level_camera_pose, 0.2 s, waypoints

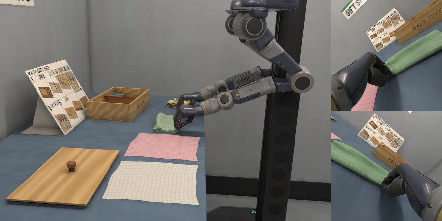R 80 450 1658, -47 88 -3, -88 -47 8, 0, tips 15 37 123, 21 46 124, 6 48 125, -12 47 122, -28 49 109. L 61 450 1443, -46 88 11, 88 47 -8, 0, tips 13 -41 121, 21 -45 124, 3 -45 124, -12 -47 122, -28 -49 109. Base. Camera 475, 0 26 97, 100 -2 0
R520612665453588497412453508000t500500500i500500500m500500500r500500500l500500500 L515613611454588511588547492000t500500500i500500500m500500500r500500500l500500500 B500500500

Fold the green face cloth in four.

R520612665454589497411454508000t501507497i500506500m499506499r500511500l500510501 L515612610454588511588546492000t503499501i501494501m500491500r500490500l498489501
